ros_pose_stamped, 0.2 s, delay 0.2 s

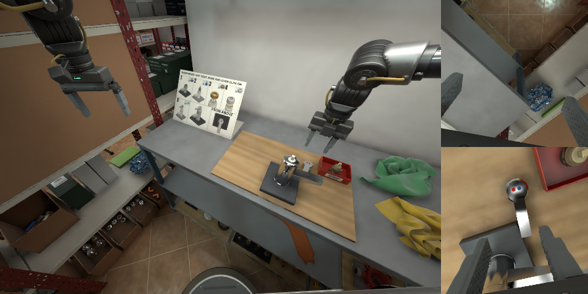R 518 -379 162, -1 0 -100, -62 -78 0, 54. L 542 327 309, 0 0 -100, 0 100 0, 110. Base. Camera 132 -3 544, 72 -3 -70, -4 -100 0
right_pose: {position: {x: 0.5181, y: -0.3786, z: 0.1618}, orientation: {x: 0.945, y: -0.328, z: -0.003, w: 0.000}}
right_gripper: {position: 0.0535}
left_pose: {position: {x: 0.5417, y: 0.3275, z: 0.3088}, orientation: {x: 0.000, y: 1.000, z: 0.000, w: 0.000}}
left_gripper: {position: 0.1100}
base: {forward: 0.0000, left: 0.0000, turn_left: 0.000}

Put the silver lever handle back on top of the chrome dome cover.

right_pose: {position: {x: 0.5321, y: -0.4048, z: 0.0873}, orientation: {x: 0.945, y: -0.328, z: 0.000, w: 0.001}}
left_pose: {position: {x: 0.5419, y: 0.3274, z: 0.3089}, orientation: {x: 0.000, y: 1.000, z: 0.000, w: 0.000}}
base: {forward: 0.0002, left: 0.0000, turn_left: 0.000}
